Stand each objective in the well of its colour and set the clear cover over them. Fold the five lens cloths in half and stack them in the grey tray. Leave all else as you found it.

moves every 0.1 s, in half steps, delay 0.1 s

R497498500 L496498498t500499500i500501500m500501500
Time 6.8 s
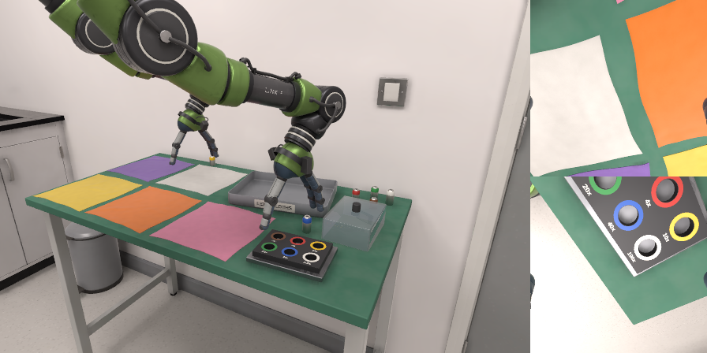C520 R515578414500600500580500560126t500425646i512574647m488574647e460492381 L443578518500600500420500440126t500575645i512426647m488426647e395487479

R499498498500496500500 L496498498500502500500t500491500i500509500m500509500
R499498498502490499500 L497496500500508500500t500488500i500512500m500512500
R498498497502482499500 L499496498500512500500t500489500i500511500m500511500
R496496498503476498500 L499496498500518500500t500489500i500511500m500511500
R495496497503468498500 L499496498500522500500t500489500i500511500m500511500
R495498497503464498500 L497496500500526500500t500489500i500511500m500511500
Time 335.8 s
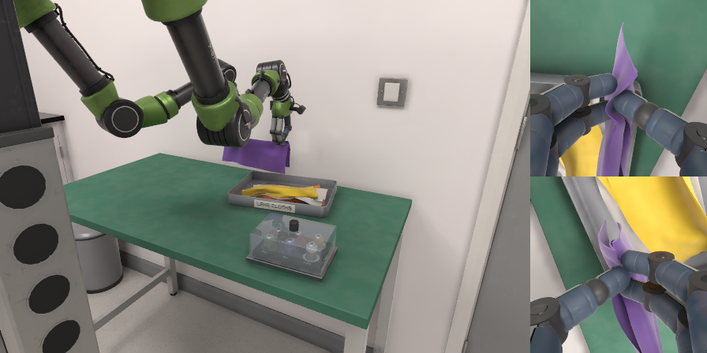C520 R521570532500600500445500417000t500500641i512510644m488507645e486535437 L478570547500600500534500594000t500505641i512490645m488491645e411539476

B514453500
B512459500
B511466499
B508473499
B506481500
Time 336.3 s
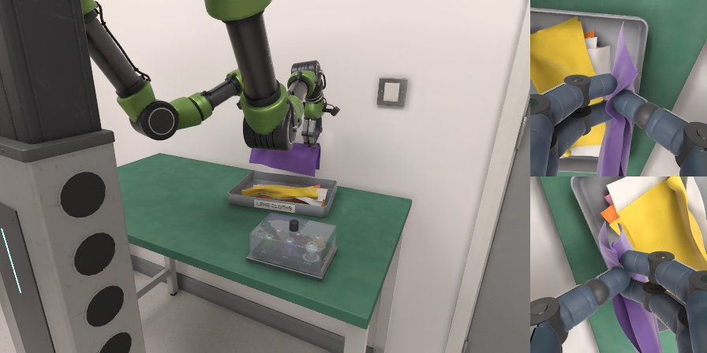C520 R543570525500600500445500417000t500500641i512510644m488507645e507535431 L500570541499600500534500594000t500505641i512490645m488491645e431539471

B503489500
hold
hold
hold
hold
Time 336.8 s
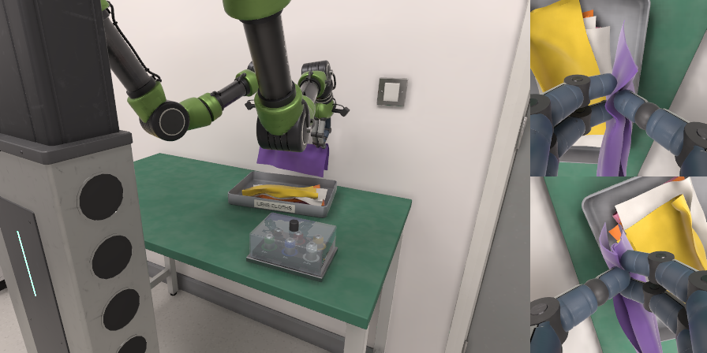C520 R547569524500600500445500417000t500500641i512510644m488507645e509535430 L503570540500600500534500594000t500505641i512490645m488491645e434539470

hold
hold
hold
hold
hold
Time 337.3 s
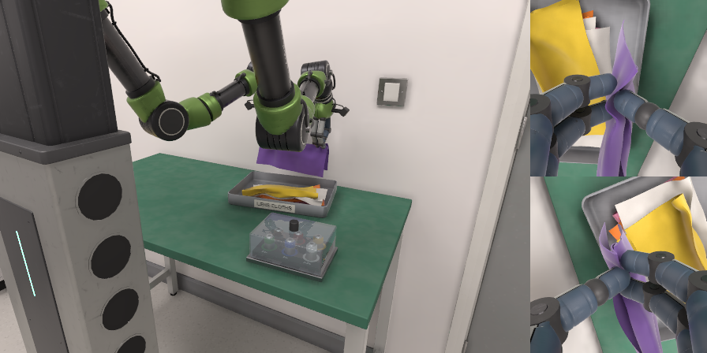C520 R547570524500600500445500417000t500500641i512510644m488507645e509535430 L504570540500600500534500594000t500505641i512490645m488491645e434539470

hold
hold
hold
R499506498 L498506497
R497514500 L496514495
R494524502 L493526495
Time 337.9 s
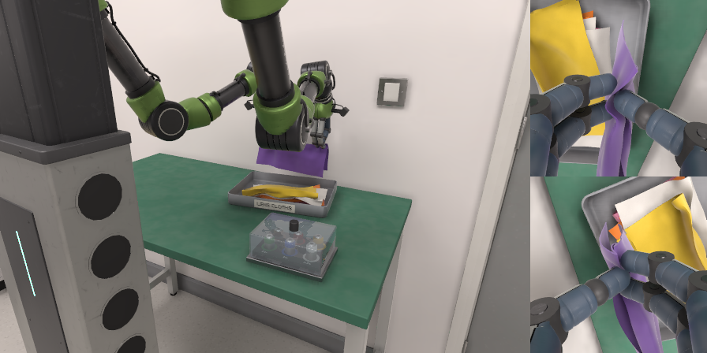C520 R547570525500600500445500417000t500500641i512510644m488507645e509535430 L503571540500600500534500594000t500505641i512490645m488491645e434539470

R494530502500498500500 L493532495500498500500
R493536501 L491538495
R493538498 L491542495
R491538492 L491542492502498499500
R490534485 L490540487
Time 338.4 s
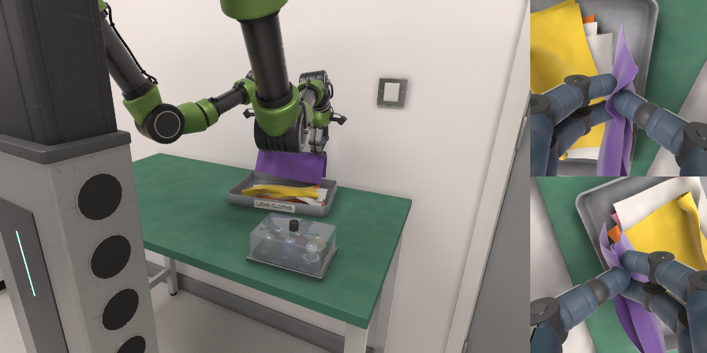C520 R546578525500600500445500416000t500500641i512510644m488507645e508536429 L502579539500600500533500594000t500505641i512490645m488491645e431540468

R490532477 L490536480
R489530473 L487534474
R489528470 L489530470
R488528469 L488528469
R488528469 L488528466
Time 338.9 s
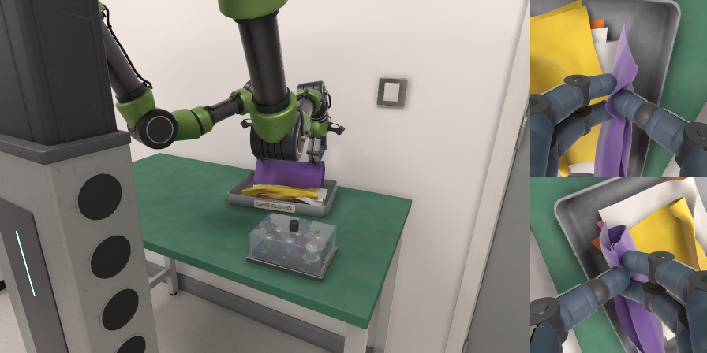C520 R544585520500600500445500416000t500500641i512510644m488507645e506540423 L500586534500600500532500595000t500505641i512490645m488491645e427543464

R489528470 L488528466
R489528470 L488528466
R489528470 L488528469
R489530470 L488528469
R489530470 L488528469
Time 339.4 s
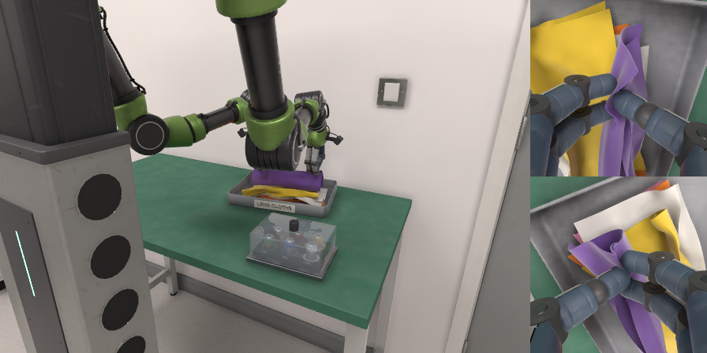C520 R542591514500600500445500416000t500500641i512510644m488507645e504543417 L498592528500600501532499595000t500505641i512490645m488491645e423545459

R489530470 L488528466
R489530470 L487528467
R491530472 L488528469
R491530472 L488528469
R491526472 L488526469
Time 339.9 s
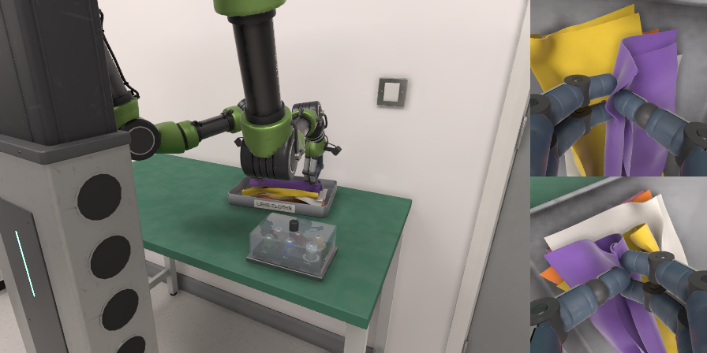C520 R540598508500600500445500416000t500500641i512510644m488507645e502545411 L496598521500600501532500595000t500505641i512490645m488491645e419547455

R489522473 L488522469
R489516473 L489516470
R490512475 L491512472
R491508476 L491510476
R492506481 L492506481
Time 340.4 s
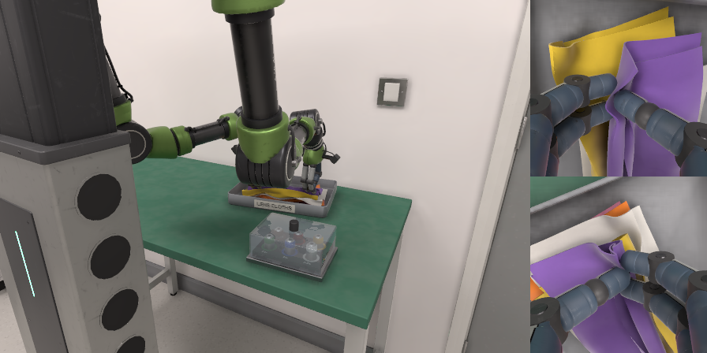C520 R538601503500600500445500416000t500500641i512510644m488507645e500547406 L494602515500600500532500595000t500505641i512490645m488491645e415548451

L495504487
hold
R498500497
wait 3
Rt500511494i500488495m500487494 L498498497t500487493i500513494m500514493
R499498496t500501499i500494498m500495497 L499496496t500496499i500505498m500505498
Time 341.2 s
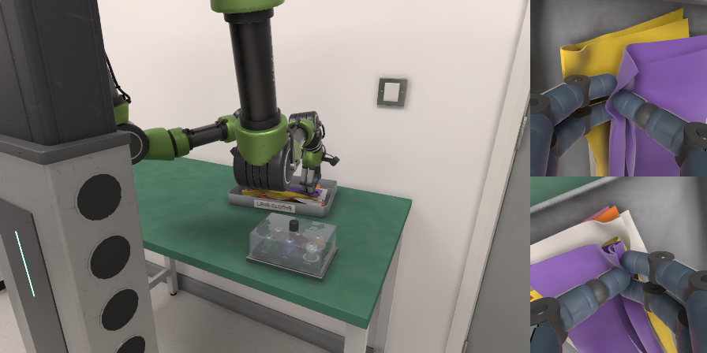C520 R537602501500600500445500416000t500500641i512510644m488507645e500547404 L493603514500600500532500595000t500505641i512490645m488491645e414549451

R498498494t500488504i500503502m500506501 L498496494t500508503i500497501m500496501
R497498492t500485505i500505502m500508502 L498496494t500512504i500493502m500492502
R497498492t500481504i500509502m500512502 Lt500515503i500490502m500490501
R497498492t500491502i500505501m500506501 L498498494t500508502i500494501m500494501
R498498494t500494500i500505500m500506500 L498498494t500504500i500496500m500496500
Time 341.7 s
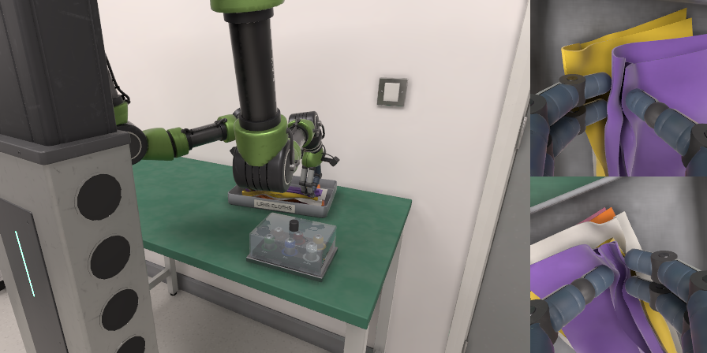C520 R537602500500600500445500416016t500482645i512516646m488515646e500548403 L493602513500600500532500595018t500518645i512483647m488483647e414549450

R498498494t500497500i500504500m500505500 L497498492t500503500i500497500m500496500
R498498494t500497500 Li500497500
R497498492t500497500i500504500m500504500 L497498492t500503500i500497500m500496500
R497498492 Lm500498500
R497498492t500497500i500503500m500503500 L497498492t500503500i500497500m500497500
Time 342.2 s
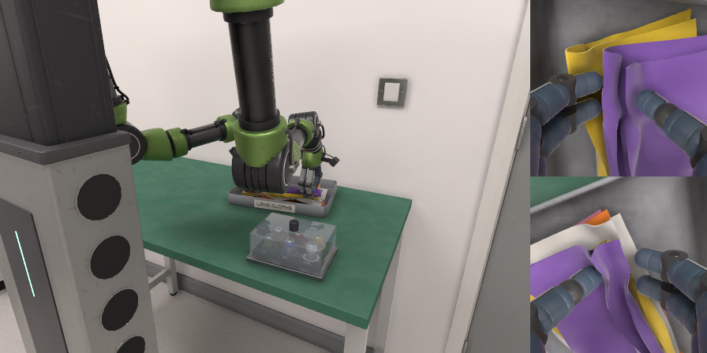C520 R537602499500600500445500416027t500477645i512521647m488521646e499548402 L492602512500600500532500595027t500523645i512479647m488478647e413549450

hold
R498500494 L498500494
hold
L498500497
hold
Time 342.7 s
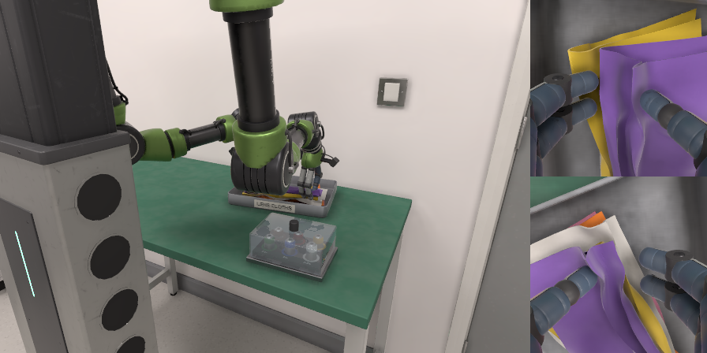C520 R536602498500600500445500416031t500475646i512524647m488524646e499548401 L492602511500600500532500595032t500525645i512476647m488476647e413549449

R499498498
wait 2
R499488498 L499488498
R499476498 L499474498
R499458498 L499458498
R500446500t500497500i500504500m500504500 L500446500t500503500i500496500m500497500
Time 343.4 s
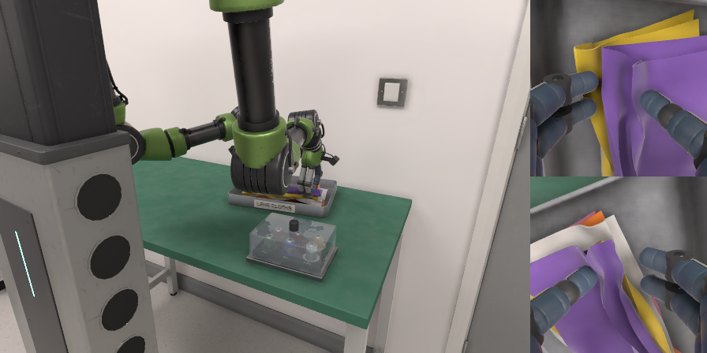C520 R536599498500600500445500416031t500475646i512524647m488524646e499548401 L492599511500600500532500595032t500525645i512476647m488476647e412549449

R501434504499498498500 L499434506
R502428509t500496500i500504500m500504500 L501426512500502500500t500504500i500496500m500496500
R503428513500498500500t500495500i500505500m500505500 L501426517500504500500t500505500i500495500m500495500
R504432512500498500500 L502430519
R504440512t500494500i500506500m500506500 L501440517498504501500t500506500i500494500m500494500
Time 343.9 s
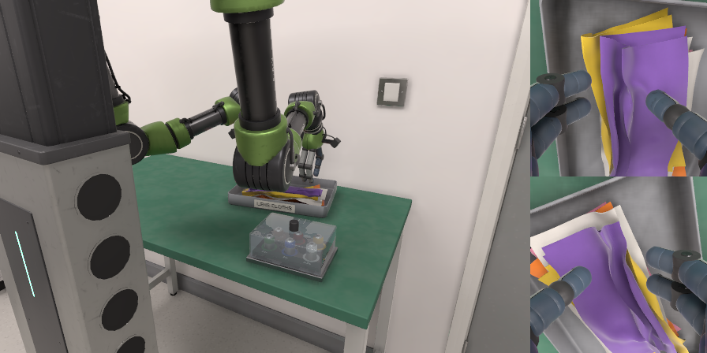C520 R537585500500600500446500416044t500469646i512530647m488530647e500547405 L493585514500600500534499594044t500531645i512470647m488470647e415548451

R503448510t500496500i500504500m500503500 L500448513t500503500i500496500m500496500
R501456507t500493500i500507500m500507500 L500456510500502500500t500507500i500493500m500493500
R501464507500498500500t500495500i500505500m500505500 L501464507500502500500t500505500i500495500
R500476503 L501476504
hold
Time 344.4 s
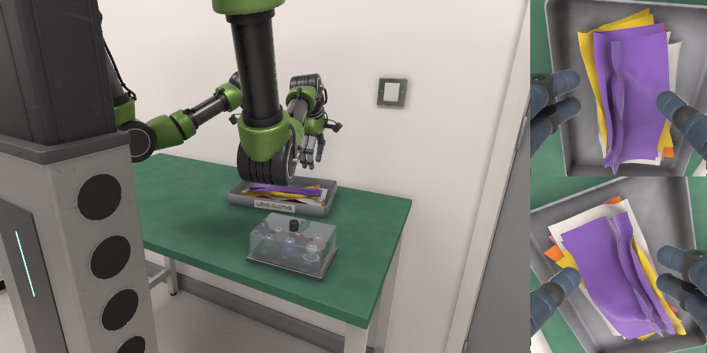C520 R538576502500600500447500415058t500461646i512537647m488537646e502546409 L493576516500600500536500593059t500539645i512463647m488463647e418547454

hold
hold
hold
R489496489t500496500i500504500m500504500 L488496491t500504500i500496500m500496500
R477492480 L476492483
R460486468t500494500i500506500m500506500 L461486470t500506500i500494500m500494500
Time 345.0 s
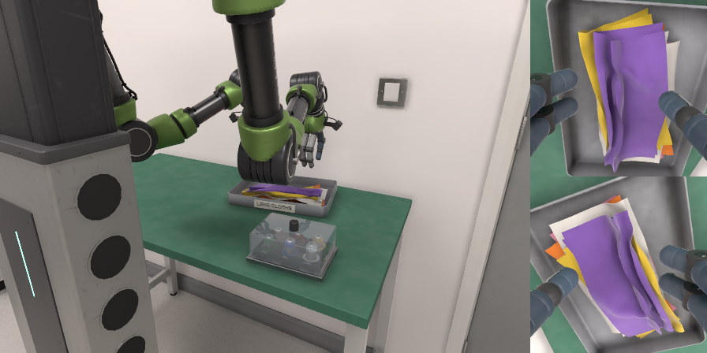C520 R537575501500600500447500415064t500458646i512540647m488540646e501546408 L492575515500600500536500593064t500542645i512460647m488460647e417548453

R449482458t500497500i500504500m500504500 L451482460t500504500i500496500m500496500
R438476450t500495500i500506500m500506500 L442478452t500505500i500494500m500494500
R433474443i500504500m500504500 L435476447i500496500m500496500
R426474441t500494500i500506500m500506500 L432474442t500506500i500494500m500495500
R426474441t500496500i500504500m500504500 L429472442t500504500i500496500
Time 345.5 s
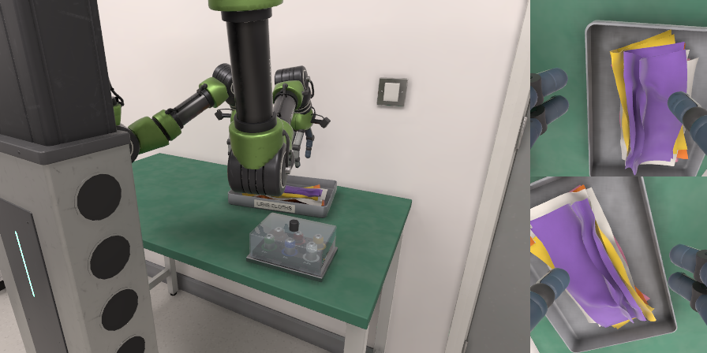C520 R524571491500600501447501415078t500452646i512547647m488547647e496549398 L480571506500600500536500593078t500548646i512453647m488453647e407550446

R427474440t500494500i500506500m500506500 L432474442t500506500i500494500m500494500
R431474445t500496500i500504500m500504500 L435476447t500504500i500496500
R436478448 L441478450
R443480453 L447480455
R451482460 L454482460
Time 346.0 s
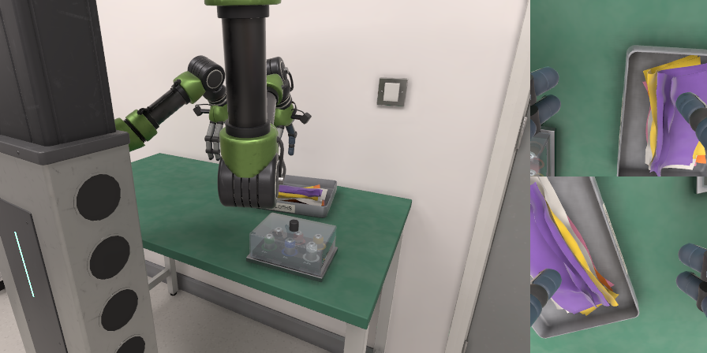C520 R510566480501600501447501415089t500446646i512552647m488552647e493550388 L467566495500600500536500593089t500554646i512448647m488447647e395550439

R459484464 L461484467
R467488470 L466486473
R471490477 L473490478
R483494485 L482494486
R491496492 L491496492
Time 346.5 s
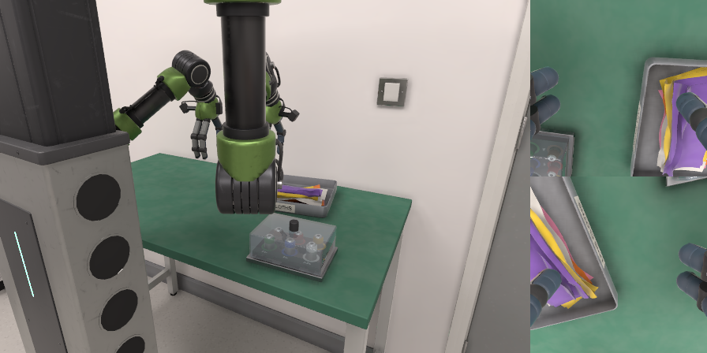C520 R503563474500600500447500415089t500446646i512552647m488552647e493550384 L460564489500600500536500593089t500554646i512448647m488447647e388549435

hold
hold
hold
hold
hold
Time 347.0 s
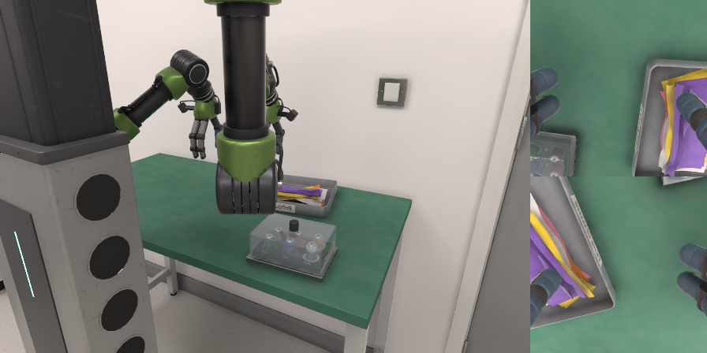C520 R503563474500600500447500415089t500446646i512552647m488552647e493550384 L460563489500600500536500593089t500554646i512448647m488447647e388549435

hold
hold
hold
hold
hold
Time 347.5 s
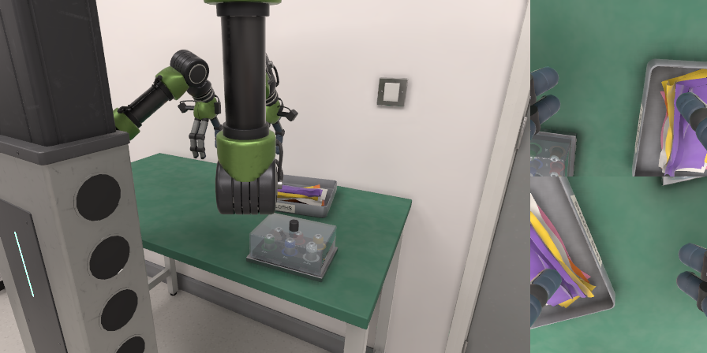C520 R503563474500600500447500415089t500446646i512552647m488552647e493550384 L460563489500600500536500593089t500554646i512448647m488447647e388549435

done
